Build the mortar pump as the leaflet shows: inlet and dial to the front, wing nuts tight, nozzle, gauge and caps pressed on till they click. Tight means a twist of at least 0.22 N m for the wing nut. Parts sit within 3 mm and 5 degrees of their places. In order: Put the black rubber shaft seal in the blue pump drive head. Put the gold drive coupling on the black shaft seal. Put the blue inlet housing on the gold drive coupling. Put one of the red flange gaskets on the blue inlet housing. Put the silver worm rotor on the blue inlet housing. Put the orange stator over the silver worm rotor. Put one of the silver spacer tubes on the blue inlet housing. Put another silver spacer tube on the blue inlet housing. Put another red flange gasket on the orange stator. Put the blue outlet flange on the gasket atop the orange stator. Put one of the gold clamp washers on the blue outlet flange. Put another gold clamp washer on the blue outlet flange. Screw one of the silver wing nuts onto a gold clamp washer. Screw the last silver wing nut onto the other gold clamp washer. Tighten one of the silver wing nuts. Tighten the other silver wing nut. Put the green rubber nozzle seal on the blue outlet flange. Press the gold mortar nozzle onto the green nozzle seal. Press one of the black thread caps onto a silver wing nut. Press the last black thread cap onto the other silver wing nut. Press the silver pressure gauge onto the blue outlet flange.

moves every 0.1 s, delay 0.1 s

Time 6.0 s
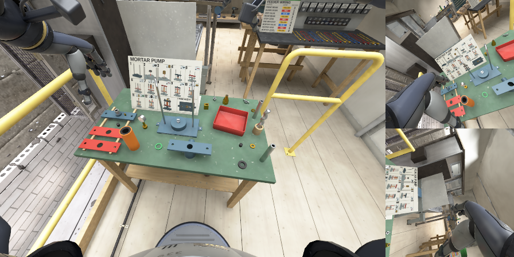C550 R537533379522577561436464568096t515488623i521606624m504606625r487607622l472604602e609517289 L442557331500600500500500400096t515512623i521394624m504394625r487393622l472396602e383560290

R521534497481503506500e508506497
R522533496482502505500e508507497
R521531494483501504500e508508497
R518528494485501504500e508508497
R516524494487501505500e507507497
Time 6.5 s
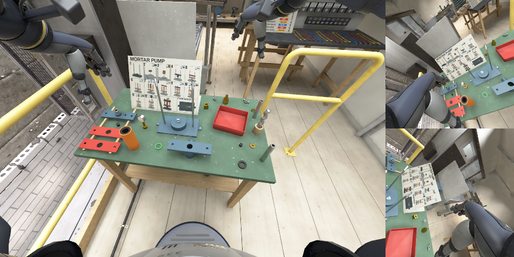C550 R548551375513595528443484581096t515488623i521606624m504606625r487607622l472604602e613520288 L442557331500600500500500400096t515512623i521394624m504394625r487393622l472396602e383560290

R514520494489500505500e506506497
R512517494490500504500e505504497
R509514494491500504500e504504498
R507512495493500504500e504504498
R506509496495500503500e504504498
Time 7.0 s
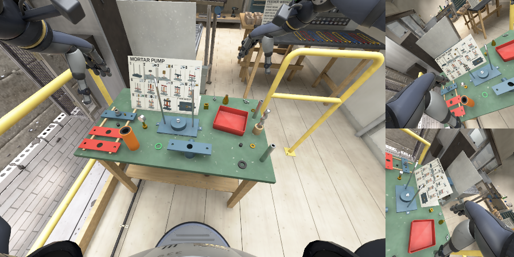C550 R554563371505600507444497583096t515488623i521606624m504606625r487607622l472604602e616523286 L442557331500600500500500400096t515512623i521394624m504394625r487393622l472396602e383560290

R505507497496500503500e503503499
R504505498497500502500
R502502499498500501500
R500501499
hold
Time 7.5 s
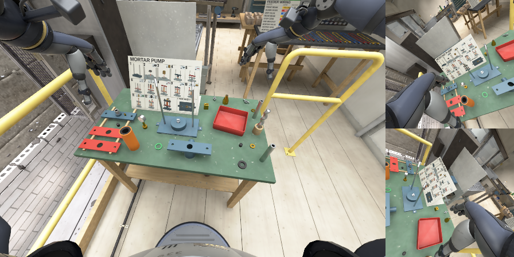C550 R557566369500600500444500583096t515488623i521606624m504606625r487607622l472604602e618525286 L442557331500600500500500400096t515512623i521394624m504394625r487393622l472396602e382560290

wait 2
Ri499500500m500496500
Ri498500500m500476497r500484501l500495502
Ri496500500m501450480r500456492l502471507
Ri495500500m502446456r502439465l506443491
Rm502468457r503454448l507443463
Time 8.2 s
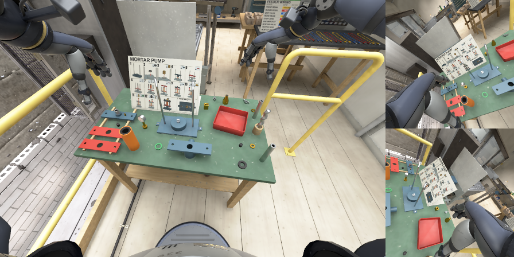C550 R557567369500600500444500583094t515488623i520606624m504589624r487596623l472600604e618525286 L442557331500600500500500400096t515512623i521394624m504394625r487393622l472396602e383560290

Rm501489475l504469455
Rr501497482l500493469
Rm500499495l500500490
Rt500502501i500498501r500501496l501501495
R501507496500501500500t500510501i500489501
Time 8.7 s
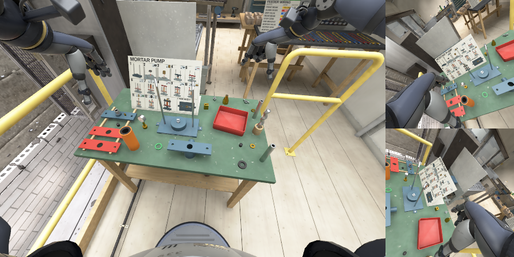C550 R557566369500600500444500583071t515488623i515604624m506544577r490539570l478538562e618525286 L442557331500600500500500400096t515512623i521394624m504394625r487393622l472396602e383560290

R501517490t500512501i500488501
R502530484500502500500t500513501i500488496
R502540479500503500500i500490489e513510488
R502546475500504500500i501489483e513510487
R502547474500504500500t500501497i500497492
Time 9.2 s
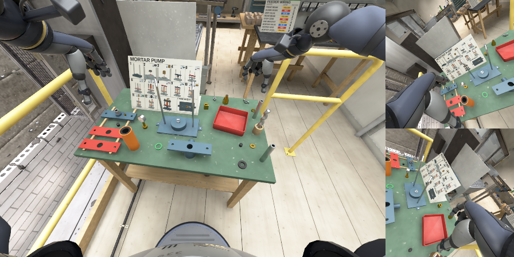C550 R557579363500600500447500585046t515504626i515585621m506544574r490540567l479539559e623529282 L442557331500600500500500400096t515512623i521394624m504394625r487393622l472396602e383560290

R502548474500503500500t500505493i500498494
R503549474500503500500t500510485
R503550474500504500500t501513491i500495499r500500499
R502549474500504500500t500498500i500500499e511527492
R502548474500503500500t500499497e509526493
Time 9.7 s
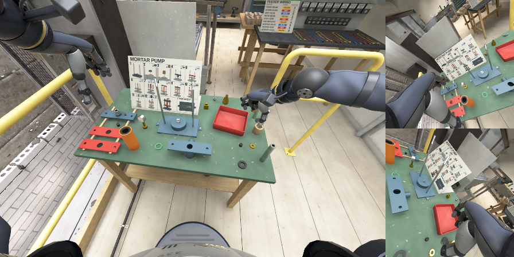C550 R559603350500600500452500588034t516513615i516579609m506544574r490540567l479539559e630539276 L442557331500600500500500400096t515512623i521394624m504394625r487393622l472396602e383560290

R503549474500503500500t499503498i500496499
R503549474500504500500t500517495i502486497m500500497r500500497l500500498
R502548474500504500500t500501496i500501500m500500501r499500500l500500501
R502546475500503500500t500496495m500500501r500500501l500500501
R502542478500503500500
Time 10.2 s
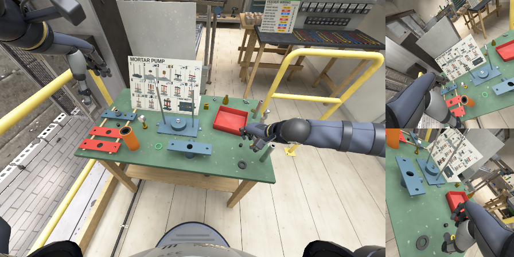C550 R560633334500600500459500591019t516523611i517570607m506544573r490540564l479539558e633553272 L442557331500600500500500400096t515512623i521394624m504394625r487393622l472396602e382560289

R502532483t500497499e500515499
R501521489500502500500e499509501
R500511494
hold
hold
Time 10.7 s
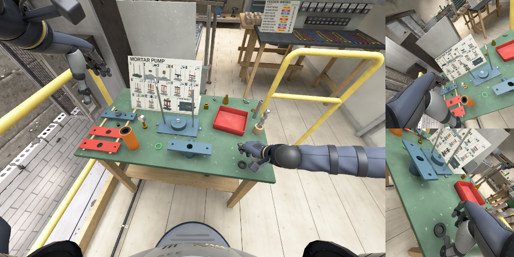C550 R560648326500600500463500593031t516515608i516578608m506544574r490540566l479539560e633561272 L442557331500600500500500400096t515512623i521394624m504394625r487393622l472396602e383560290

R501511500
R502521501
R501523501
R500521501501499500500
R500517500
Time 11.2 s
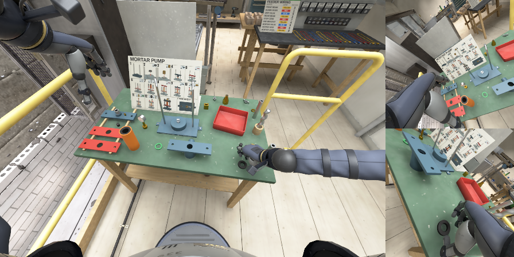C550 R561656326500600499463500593031t516515608i516578608m506544574r490540566l479539560e632564274 L442557331500600500500500400096t515512623i521394624m504394625r487393622l472396602e383560290

R500512499
hold
R500501500
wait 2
Rt501504498i501495499
hold
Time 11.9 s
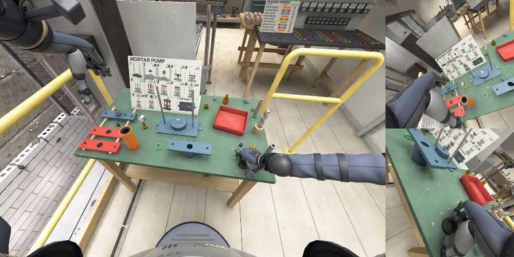C550 R561661326500600500462500593031t516515608i516578608m506544574r490540566l479539560e631568275 L442557331500600500500500400096t515512623i521394624m504394625r487393622l472396602e383560290

Rt500503499
Rt500504500i500495500
Ri500495500
Ri500495500
Rt500499500i500499500
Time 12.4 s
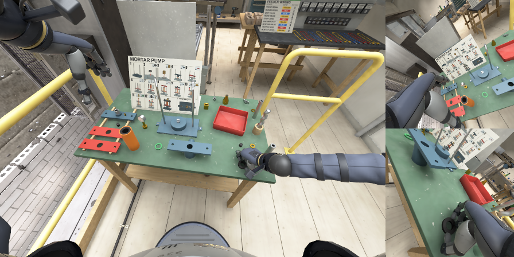C550 R561661326500600500462500593022t516521606i517571608m506544574r490540566l479539560e631568275 L442557331500600500500500400096t515512623i521394624m504394625r487393622l472396602e383560290

Rt500502499i501497498m500500498r500500498l500500498
Rt500504499m500500497r500500497
Ri501495499m500500497r500500497l501500497
Rt500505499m500500497r500500497
Rm500500497r500500497l501501498
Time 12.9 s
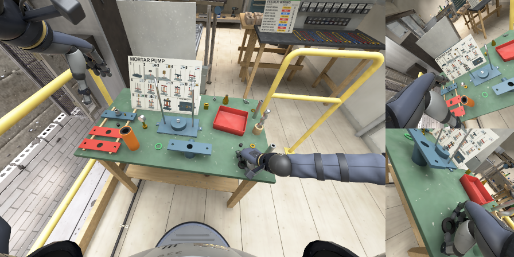C550 R561661326500600500462500593021t516521606i517571607m506544572r490540564l479539558e631568275 L442557331500600500500500400096t515512623i521394624m504394625r487393622l472396602e383560290

Rm500500497r500500497l500500498
Rm500500497r500500497l500500498
hold
R500498500m500500497r500501497l500501498
R500494501
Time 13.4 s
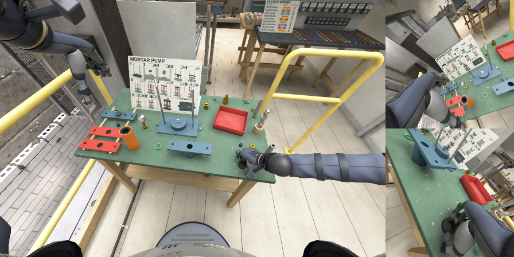C550 R561661326500600500462500593021t516522607i517571608m506544567r491540559l479540554e631568275 L442557331500600500500500400096t515512623i521394624m504394625r487393622l472396602e383560290

R498489501m500500497l500501498
R494483502500501500500m500501498r499501499e499490504
R483480505500504500500
R468479509499506500500
R457477514499508499500t501504499r500501499l500501499
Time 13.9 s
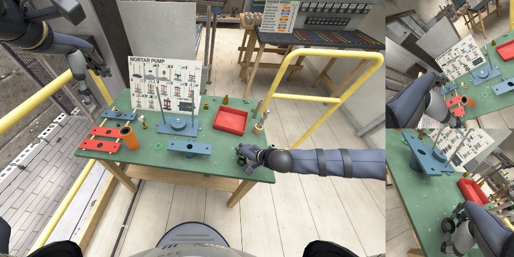C550 R557654327500600501465499594021t516522607i517571608m506545563r490541557l478541552e630565277 L442557332500600500500500400096t515512623i521394624m504394625r487393622l472396602e382560290

R450475517500510499500e466500546
R447476517500510500500e458500547
R447479518500510500500e452499545
R447485519500511500500e446500542
R446491521500511500500
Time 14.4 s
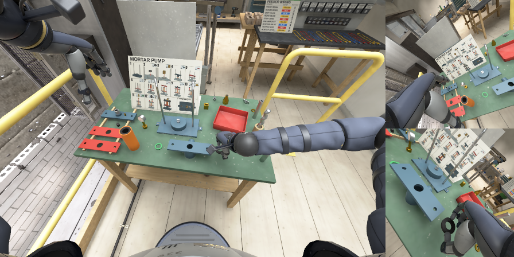C550 R531641336500600500482500598021t517522607i517571608m506545563r490542556l478542551e611565300 L442557331500600500500500400096t515512623i521394624m504394625r487393622l472396602e383560290

R445496524500511500500
R445499526501511500500e438508525
R447500529501511500500
R450500533501511500500
R456502539500509500500
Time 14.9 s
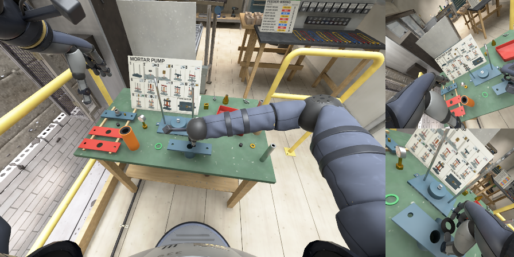C550 R501639350500600500504500600021t517522607i517571608m506545563r490542556l478542551e578568316 L442557331500600500500500400096t515512623i521394624m504394625r487393622l472396602e383560290

R464503546500506500500e448504503
R475503551501503500500
R487502553e468510496
R496502547e476516494
R502502534e485516494
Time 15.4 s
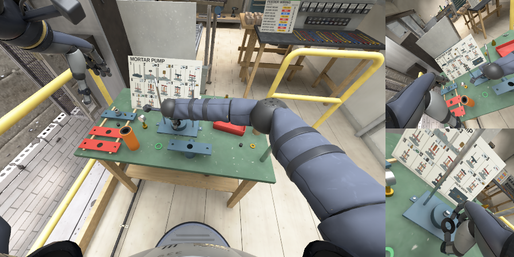C550 R483640375501600499514501599021t517522607i517571608m506545563r490542556l478542551e551573317 L442557331500600500500500400096t515512623i521394624m504394625r487393622l472396602e383560290

R504501520e492510497
R504501509502500500500
hold
hold
hold
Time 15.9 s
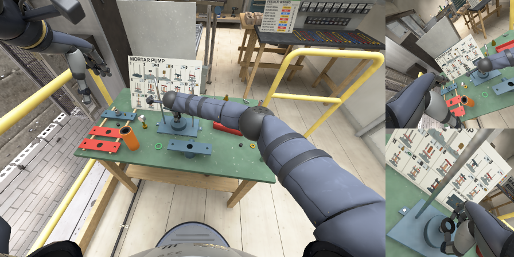C550 R484641385501600500514500599021t517522607i517571608m506545563r490542556l478542551e546577315 L442557331500600500500500400096t515512623i521394624m504394625r487393622l472396602e383560290

R502506500
R503512500
R502513500
R500510499
R500508499
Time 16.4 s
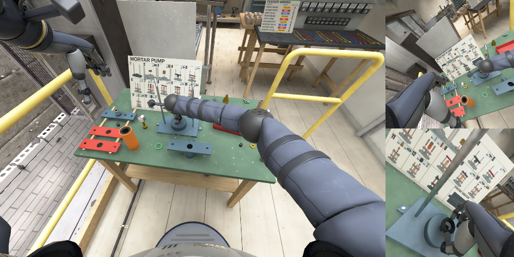C550 R484645385501600500514500599021t517522607i517571608m506545563r490542556l478542551e546579315 L442557331500600500500500400096t515512623i521394624m504394625r487393622l472396602e383560290

R500508500
R500509500
R500510500
R501506500
hold
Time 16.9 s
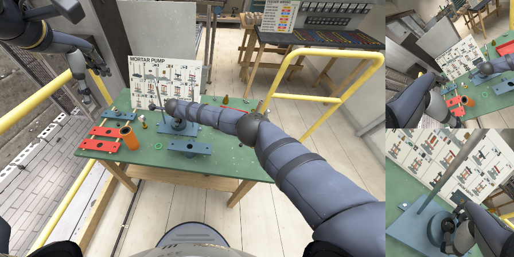C550 R484650385501600500514500599021t517522607i517570608m506545563r490542556l478542551e545582314 L442557331500600500500500400096t515512623i521394624m504394625r487393622l472396602e383560290

hold
Rt500503499i500496499r500501500
R500500500t500501500i500499500
Rt500499500i500501500r500499500
R501497500t500498500i500502500r500499500
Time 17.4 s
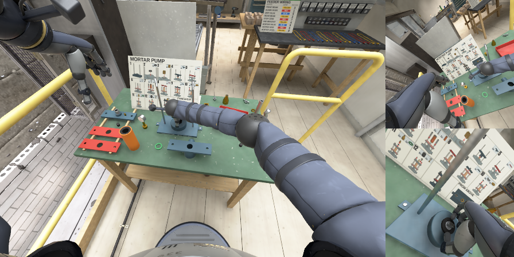C550 R484650385501600500514500599021t517522607i517570608m506545563r490543556l478542551e545582314 L442557331500600500500500400096t515512623i521394624m504394625r487393622l472396602e383560290

R501489500t499496500i500504500
R500478501t499493501i499508500m500499503r500499502l500499501
R501465500t499495501m500500506r500499506l501497503
R502456499m500500506l500499504e513475508
R503455499499499500500m500500506l500499503
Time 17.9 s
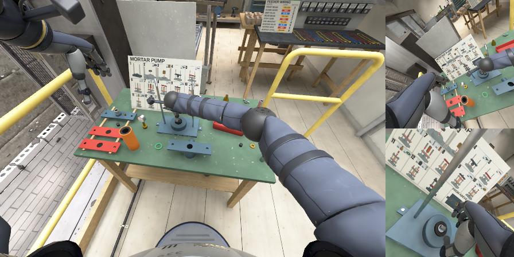C550 R485638385500600500514500599032t516515608i516579608m506544567r490541560l478540553e548578315 L442557331500600500500500400096t515512623i521394624m504394625r487393622l472396602e383560290

R503459499m500499505r500500502l500501504
R503463499500499500500m500499504r500500502l501499504
R503466499500499500500r500500502l501499504
R503468499500499500500r500500502
R503468499500499500500r500500502e504481503
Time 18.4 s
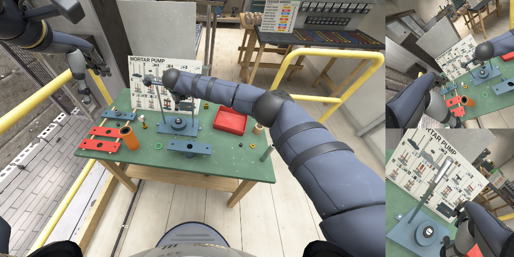C550 R486617384500600500512500599032t516515608i516579608m506543574r490541564l479539559e553566318 L442557331500600500500500400096t515512623i521394624m504394625r487393622l472396602e383560290

R502467499
R503465500499499500500
R504464499499498500500
R506462498500497500500
R515460495500495500500e521479499
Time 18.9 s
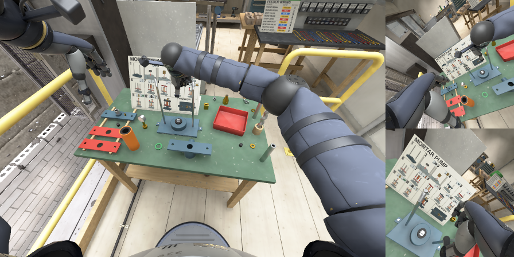C550 R488598384500600500510500600032t516515608i516579608m506543574r490541565l479539560e556557319 L442557331500600500500500400096t515512623i521394624m504394625r487393622l472396602e383560290

R525458491500491500500
R537463487500487500500
R546470484500484500500
R551482482499482500500
R553492481499480500500e562503480
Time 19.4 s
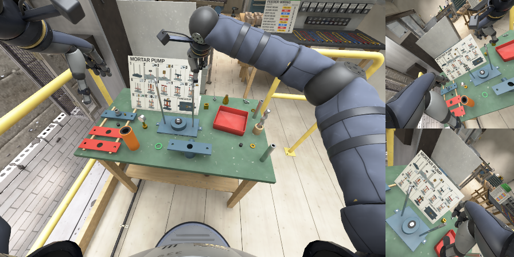C550 R506578377500600501487499599032t516515608i516579608m506543574r490541565l479539560e577548317 L442557331500600500500500400096t515512623i521394624m504394625r487393622l472396602e383560290

R554499481499480500500
R555500481499480501500
R555501480499480501500
R555502480499480500500
R552502482499481500500
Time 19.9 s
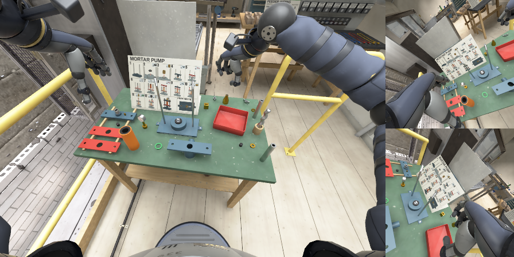C550 R533577368500600500455499589032t516515608i516579608m506543574r490541565l479539560e608553303 L442556331500600500500500400096t515512623i521394624m504394625r487393622l472396602e383559290

R546501484499483500500e532505469
R534501488499487500500
R522501492499491500500
R511501496
hold
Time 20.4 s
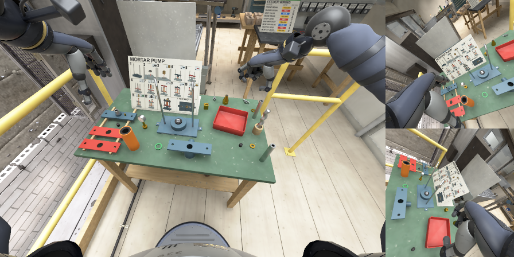C550 R555578360500600500432500573032t516515608i516579608m506543574r490541565l479539560e623556289 L442557332500600500500500400096t515512623i521394624m504394625r487393622l472396602e382560290

hold
R500500500500500500500
hold
B501500501
B509500506
B523500516
B537501527
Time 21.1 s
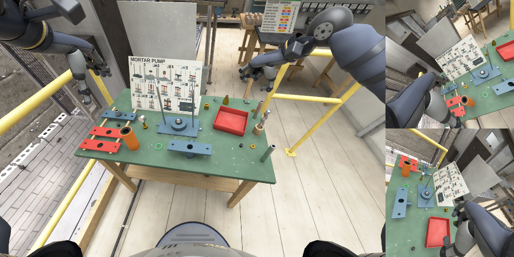C550 R556578360500600500431500572032t516515608i516579608m506543574r490541565l479539560e623557289 L442557332500600500500500400096t515512623i521394624m504394625r487393622l472396602e382560291

R498503507 L498503506 B548502536
B553502538
B551502535
B543501530
B531501522
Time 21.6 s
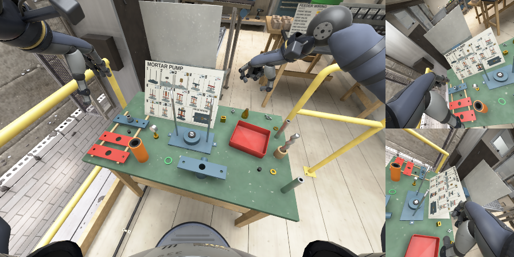C551 R555578359500600499431500572032t516515608i516579608m506543574r490541565l479539560e624556287 L442557331500600499500499400096t515512623i521394624m504394625r487393622l472396602e383560288

L501498496 B516500511
R501498496
hold
hold
hold
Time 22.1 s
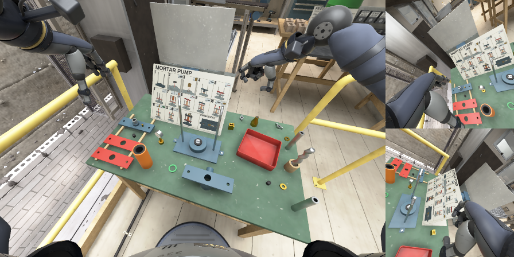C550 R556578359500600499431500572032t516515608i516579608m506543574r490541565l479539560e624556288 L442557331500600500500500400096t515512623i521394624m504394625r487393622l472396602e383560289

L500501503
hold
hold
hold
hold
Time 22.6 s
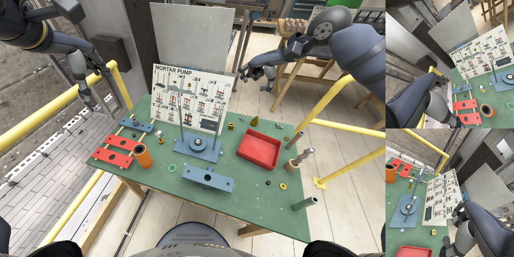C550 R556578360500600500431500572032t516515608i516579608m506543574r490541565l479539560e624556288 L442557331500600500500500400096t515512623i521394624m504394625r487393622l472396602e383560290

Re499502501 Le500499500
Re499504501 Le500499500
R500498500e498506502 L500499500e500500501
Re497507502 Le500499501
Re498508503 Le501500500
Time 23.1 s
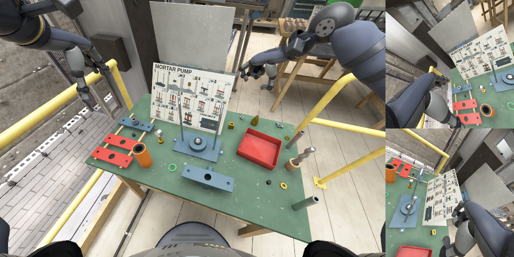C550 R556577359500600500431500572032t516515608i516579608m506543574r490541565l479539560e623557288 L442555331500600500500500400096t515512623i521394624m504394625r487393622l472396602e383558290

Re497509503 Le501499500
Re496511504 Le501501500
Re496511504 Le501501499
Re496511504 Le502501499
Re495512504 Le502502499
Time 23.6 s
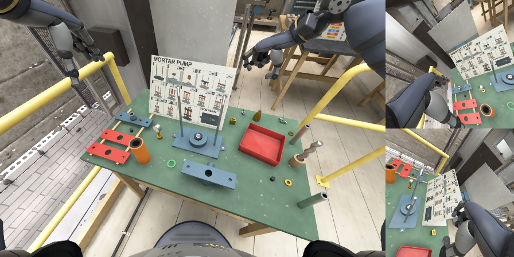C550 R555567360500600500431500572032t516515608i516579608m506543574r490541565l479539560e621553290 L442546331500600500500500400096t515512623i521394624m504394625r487393622l472396602e383549290

Re495512505 Le503502499
R500500500e495511504 Le503502498
Re495510504 Le503502498
Re495509504 Le503503498
R500500500e496507503 Le502502498
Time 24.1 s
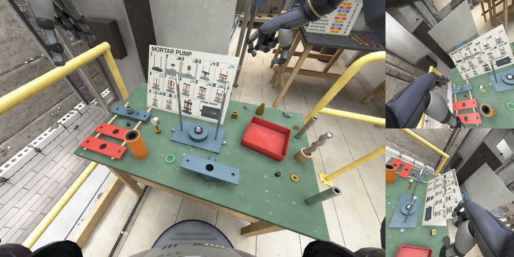C550 R555554360500600500431500572032t516515608i516579608m506543574r490541565l479539560e619546293 L442533332500600500500500400096t515512623i521394624m504394625r487393622l472396602e384537289

Re497506502 Le502502498
hold
R500501499e498504501 L500501499e501502499
hold
hold
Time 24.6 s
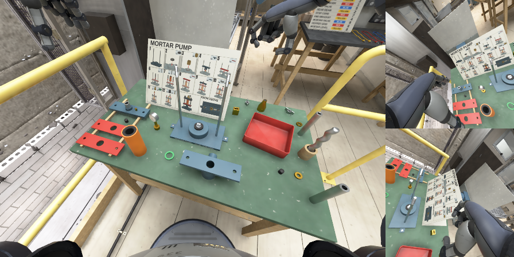C550 R556548359500600500431500572032t516515608i516579608m506543574r490541565l479539560e617543294 L442527331500600500500500400096t515512623i521394624m504394625r487393622l472396602e385532288

hold
hold
Ri500500501
Rt501498504i500503507m500500506
Rt501491512i502512514m499503523
Rt502482515i503521514m499525543
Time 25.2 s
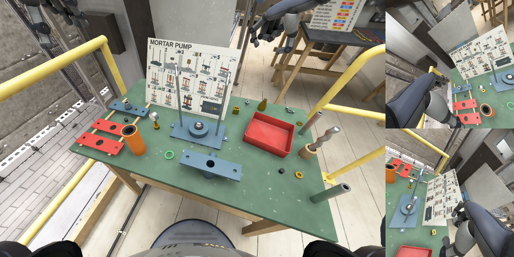C550 R555548359500600500431500572035t516513611i516582613m506543578r490541565l479539560e617543294 L442527331500600500500500400096t515512623i521394624m504394625r487393622l472396602e385532288

R500500500t497479510i505518508m500558542
Rt499485503i506512502m501558524
Rt498492499m501533505
Rt500496499m501513499
hold
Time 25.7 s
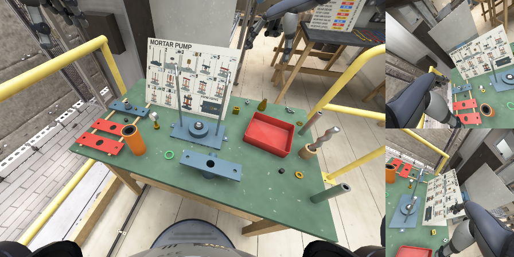C550 R556548359500600500431500572096t516490623i523606624m506602625r490541565l479539560e617543294 L442527331500600500500500400096t515512623i521394624m504394625r487393622l472396602e385532288

hold
R500510504500505500500t500512501i500494501m500491500
R500522508500512500500t500517501i500488501m500487500
R500535513500518500500t500515501i500487501m500487501
R500544517500523500500t500513500i500489500m500487500
